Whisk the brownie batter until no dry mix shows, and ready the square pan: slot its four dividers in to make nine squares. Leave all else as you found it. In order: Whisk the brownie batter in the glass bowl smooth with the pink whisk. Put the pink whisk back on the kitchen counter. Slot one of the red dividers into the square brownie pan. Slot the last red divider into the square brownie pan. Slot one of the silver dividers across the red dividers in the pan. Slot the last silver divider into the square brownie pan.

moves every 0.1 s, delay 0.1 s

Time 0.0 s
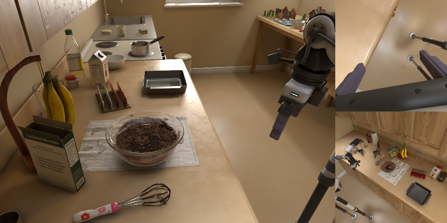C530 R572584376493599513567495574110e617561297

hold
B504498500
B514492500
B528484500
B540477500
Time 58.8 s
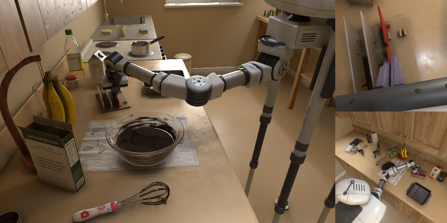C530 R437633516482587545593500537002e527595450

R500466501
R503454503500498500500
R515456513500491500500
R528468524500483500500
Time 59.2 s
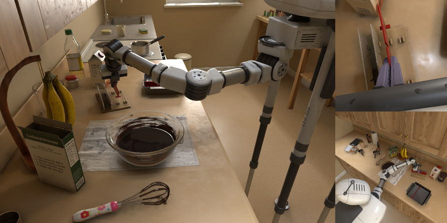C530 R439617518479587544591500542002e527587449

R538485532500476500500
R543496536500473499500
R545502539501472499500e503489496
R545502539501471499500e498486505
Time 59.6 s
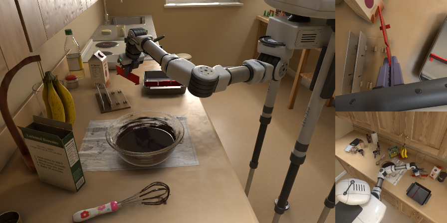C530 R453613530466587535572501569002e530583444

R546502538500471499500e493484514
R546501537500471500500e488481525
R546501537500471500500
R546501537501471500500
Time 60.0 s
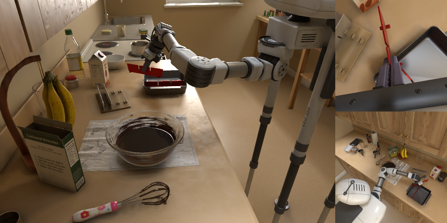C530 R472613546455587518538501592002e528576449

R544501535501472500500
R540501532500474500500
R530500524500481499500
R519500515501488499500
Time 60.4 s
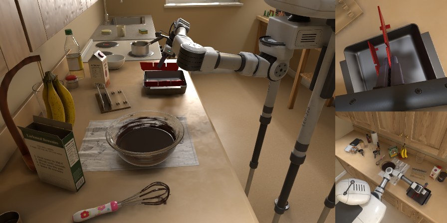C530 R490614560451587500501500600002e522569468

R508500506501494500500
R503500502500498500500
hold
hold
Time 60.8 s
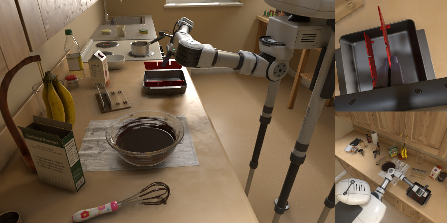C530 R494614563451587497494500600002e520568475

R499507500
R499516500
R500529499
R500538499
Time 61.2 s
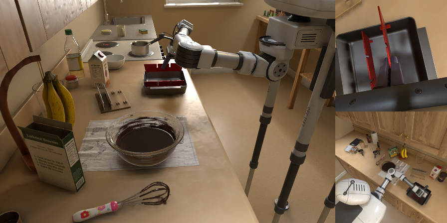C530 R493618563451587497494500600002e520569475

R500538500
R500532500
R500521500
R500513500500500500520
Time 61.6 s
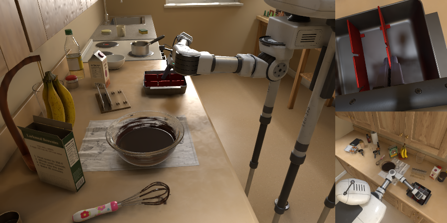C530 R494634563451587497494500600002e519577474

R500506500
hold
hold
hold
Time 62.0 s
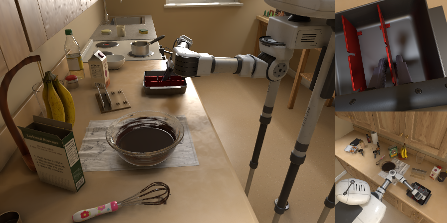C530 R494635563451587497494500600022e519578474

hold
hold
hold
R503493500
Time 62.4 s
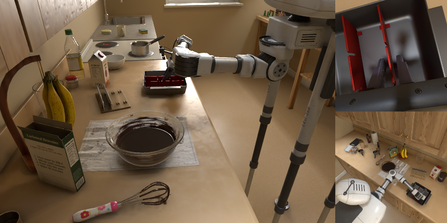C530 R494635563451587497494500600022e519578474

R508484500
R515470500500501500500
R517461496500503500500e504483494
R500464483500510500500e508490473
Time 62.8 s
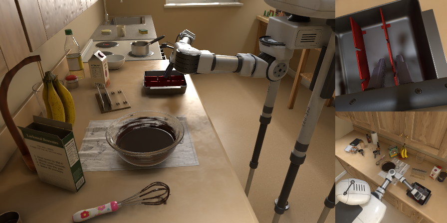C530 R499624562451587498496500600022e520572473

R478474469500518500500e515496451
R462485461500523499500e520504441
R457492460500524500500e522512445
R455495460500524500500
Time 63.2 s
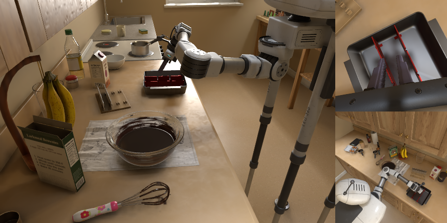C530 R486616548453587513525500597022e527574452

R455495459500524500500
R456495459500524500500
R457494460500524501500
R456494460500524501500
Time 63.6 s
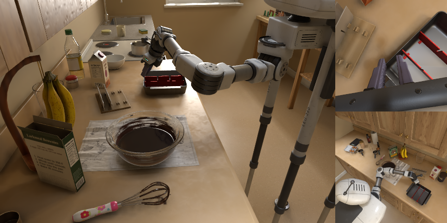C530 R467614531460587528556499583022e535580438

R456494459500524501500
R457494459500524501500
R458494459500524501500
R460494462500523501500
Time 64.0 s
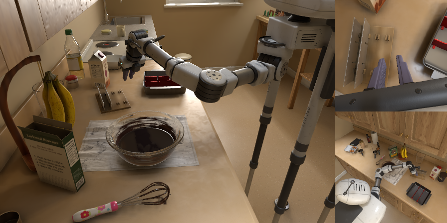C530 R449612513472587540581499559022e535584437

R463495465499520501500
R473496474499515501500
R483497483500510501500
R492498492
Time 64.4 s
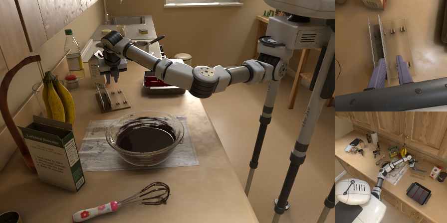C530 R437611502481587546592499538022e530583445

hold
R499500500499500500500
hold
R500500500
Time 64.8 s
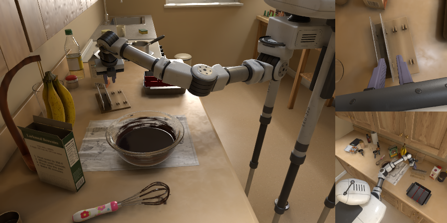C530 R436610501482587546593500537022e529583446

R500501501
R496507503
R492516507
R487528512
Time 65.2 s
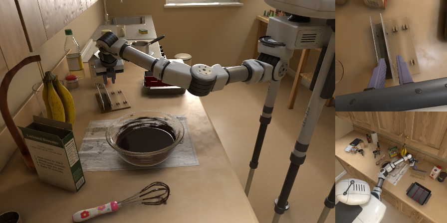C530 R435614503482587546593500537022e528584448

R485537516
R486539518
R490535518
R493527514
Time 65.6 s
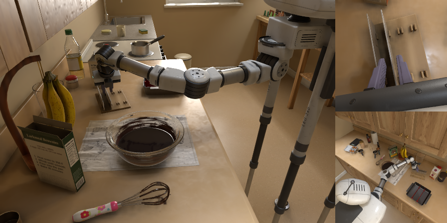C530 R430627509482587546593499537022e525589453

R495520511
R497511505
hold
hold
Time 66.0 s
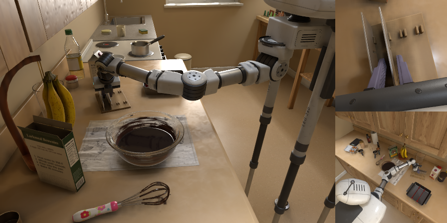C530 R428634513482587546593500537022e524593457

R500500500500500500478
hold
hold
hold
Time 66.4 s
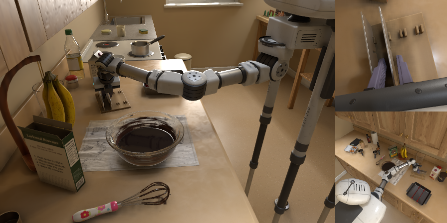C530 R428635513482587546593500537018e524593457

hold
hold
hold
hold
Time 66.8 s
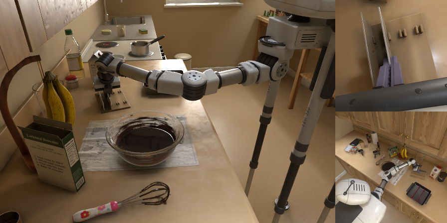C530 R428634513482587546593500537002e524593457

R500491500
R501480501
R502462501
R506451504500501501500
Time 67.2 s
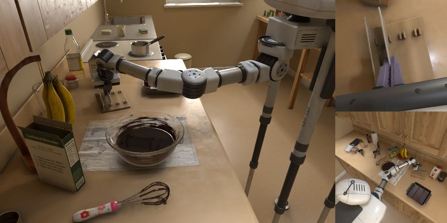C530 R429627513482587546593500537002e524589457

R521459516500504500500
R539476529500506500500
R550494536500508499500
R553503538500509499500e509512482
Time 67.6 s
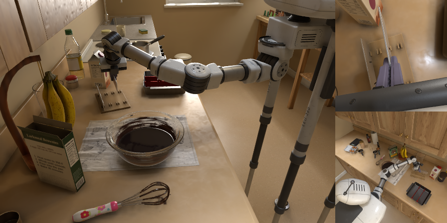C530 R439614521484587546595501532002e525584453

R555507540500509499500
R555507540500509499500
R555507540500509499500
R554507540500509499500
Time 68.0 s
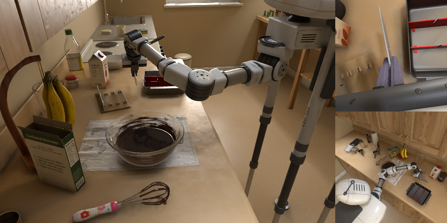C530 R465616539491587548598500518002e528589447

R553507539500509500500
R549506535500508500500
R536505526501506499500
R523503517501504499500
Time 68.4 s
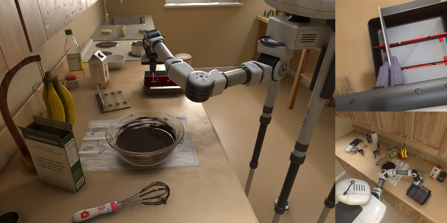C530 R483618553495587549600501508002e528590448

R511501508
R504500503
hold
hold
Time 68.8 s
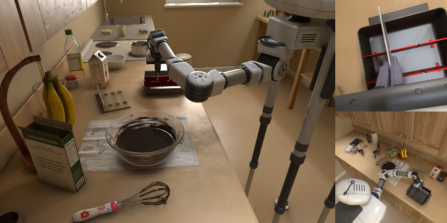C530 R487619556497587549600500506002e528590449

R499509500500499500500e500508501
R499518500500498500500
R500525500500498500500
R500526500
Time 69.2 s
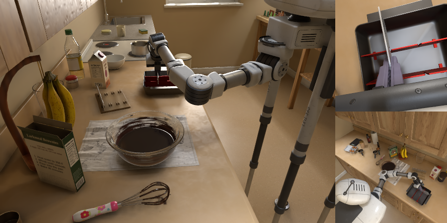C530 R487625556496587549600500508002e528594448

R500523500
R500519499
R499515499
R500512500
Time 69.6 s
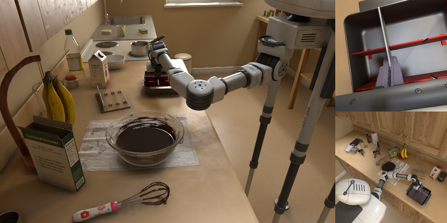C530 R487634556496587549600500508002e529599448

R500507500
hold
hold
R500500500500500500500
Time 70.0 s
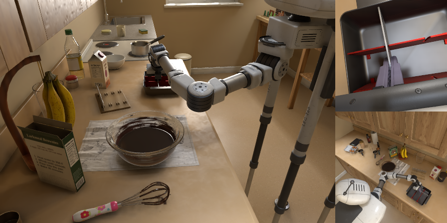C530 R487635556496587550600500508002e529599447

hold
hold
hold
R500500500500500500520
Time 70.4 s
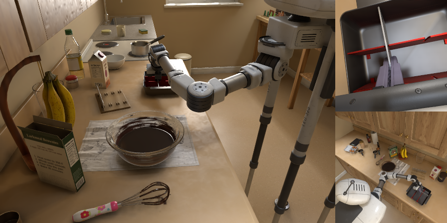C530 R487635556496587550600500508002e529599447

hold
hold
hold
hold
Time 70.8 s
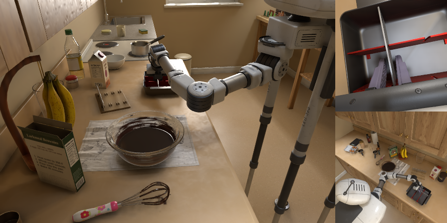C530 R487635556496587550600500508022e529599447

hold
R500499499
R500494495499500500500
R500485489
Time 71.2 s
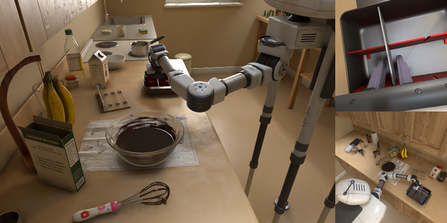C530 R487634555496587549600500508022e529599447

R501471481
R496463473500499500500
R483465466500497500500
R469474462500495499500
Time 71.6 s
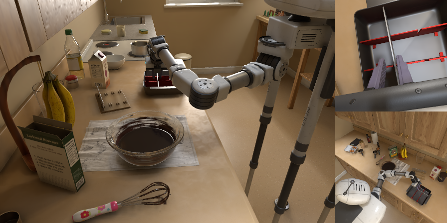C530 R486622546495587549600501509022e531594443

R459484461500494499500
R454490461500493500500
R452493462501493501500
R452493462500493501500
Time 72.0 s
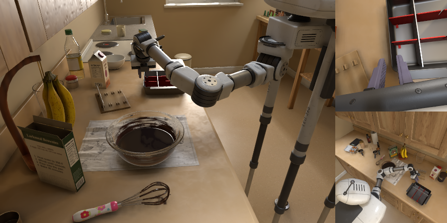C530 R468616530491587549598500518022e533590439

R452493462500493500500
R453493462500493500500
R453493461500493501500
R453493463500493501500
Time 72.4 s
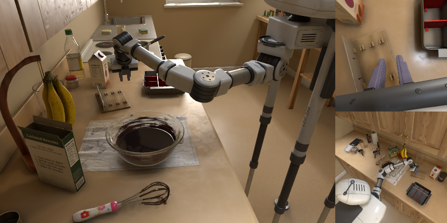C530 R448613514487587548596499528022e532587442

R455493465500493501500
R462494470500494501500
R473496479500496501500
R484497488
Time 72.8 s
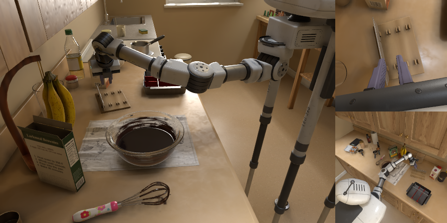C530 R431611500483587547593499536022e527582450

R493499495
hold
hold
hold
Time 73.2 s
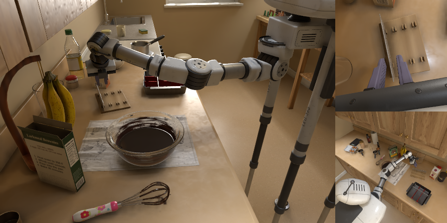C530 R429611498482587547593500537022e525580453

R500501501500499500500
R498503502
R495510504
R491519509
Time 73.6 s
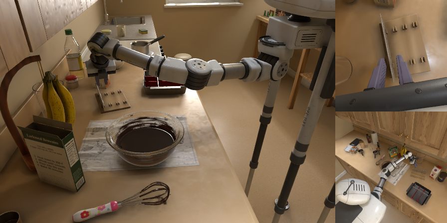C530 R428611498481587547593500537022e525580454

R486531514
R485538518
R487538519
R491533517
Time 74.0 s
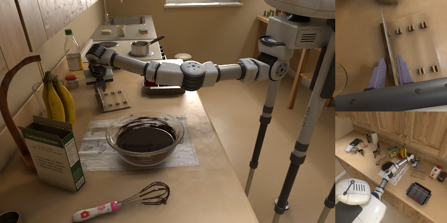C530 R423625504482587547593499537022e522585461

R493525513
R495517509
R498508504
hold
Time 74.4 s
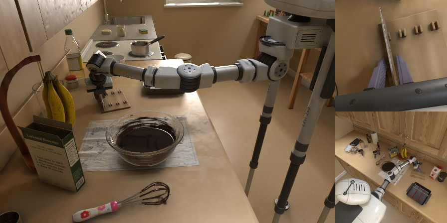C530 R421634509482587546593500537022e520589467

R500500500
R500500500500499500478
hold
R500500500
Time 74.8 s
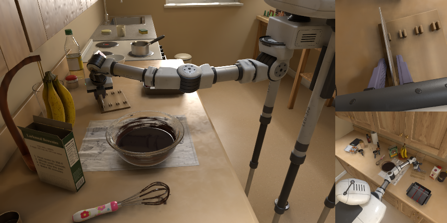C530 R421635509481587546592500538022e520590467

hold
hold
hold
hold
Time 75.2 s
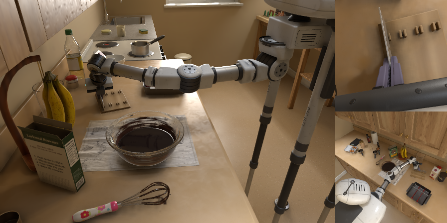C530 R421635509481587546592500538002e520590467

hold
hold
hold
R500492500
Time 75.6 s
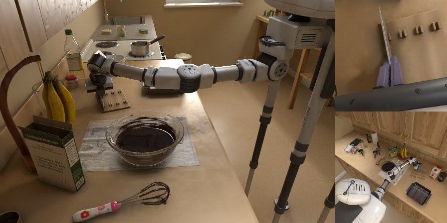C530 R421635509481587546593500538002e520590467

R500481500
R501464501
R505453503500501500500
R519459511500503500500
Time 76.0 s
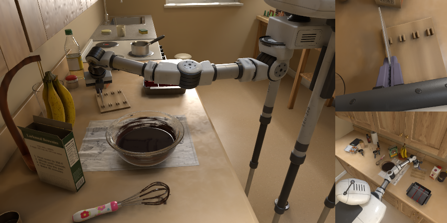C530 R421622510481587546593500538002e520583467

R534473519500504500500
R546489525500505500500
R553499529500506499500
R557505532500506499500e514516469
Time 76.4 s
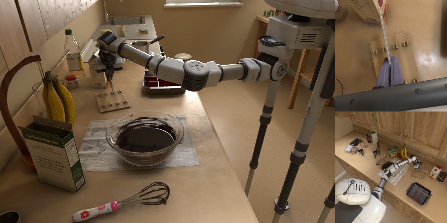C530 R438614520484587547595501532002e526584452

R558506532500506499500
R558506532500506499500
R557506532500506499500
R557506533500506499500
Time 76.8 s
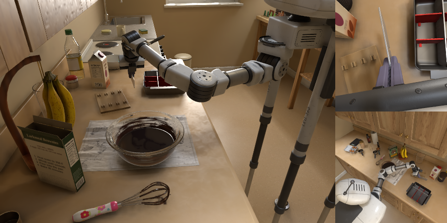C530 R459616531487587548597501525002e530588445

R557505533500507499500
R557505532500507499500
R557505532501506499500
R555505531501506499500e498507504
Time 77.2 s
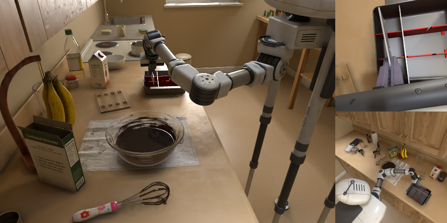C530 R483617545492587549599501516002e532589442

R551505529500506499500e496505506
R540504523500504500500
R527502515500503500500
R513500508
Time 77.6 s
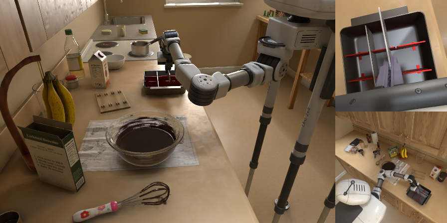C530 R503619556495587550600501509002e531590444

hold
hold
hold
R500508500
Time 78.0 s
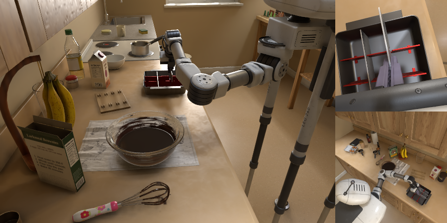C530 R504619557496587550600500508002e530590444

R500517500
R500524500
R499526499
R499524499
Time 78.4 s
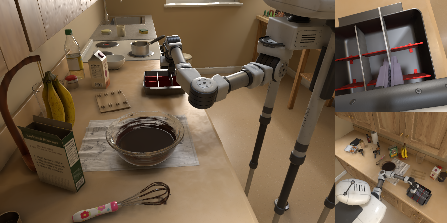C530 R504626557496587550600500508002e531594443

R499519499
R500515500
R500513500
R500508500
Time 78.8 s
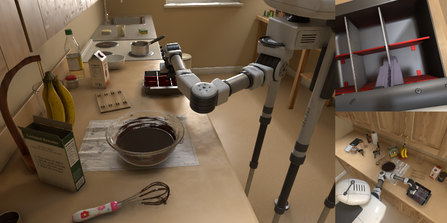C530 R504634557496586551600500508002e532599442

hold
hold
R499501500500500500500
hold
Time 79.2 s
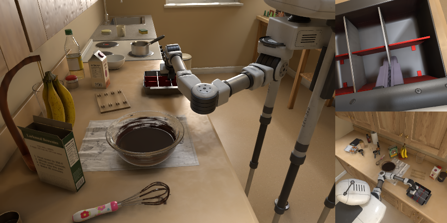C530 R504634557496586550600500508002e532599442

hold
hold
R500500500
hold
